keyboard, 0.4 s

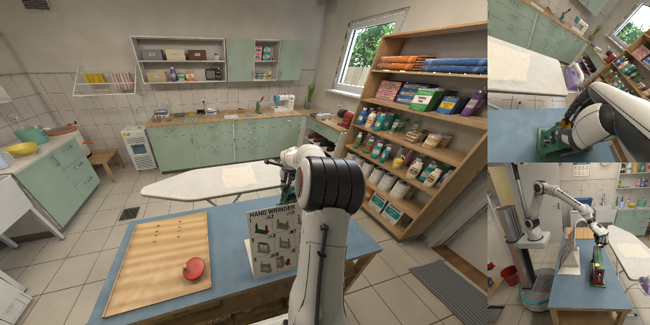R 241 613 741, 0 100 0, 39 0 92, 21, tips 31 46 177, 25 94 178, 1 82 177, -14 59 88, -31 58 79. Base. Camera 816, 0 53 85, 100 0 0

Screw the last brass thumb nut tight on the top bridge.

> z8 thumb -19 -2 0 index 16 -8 0 middle 13 12 0
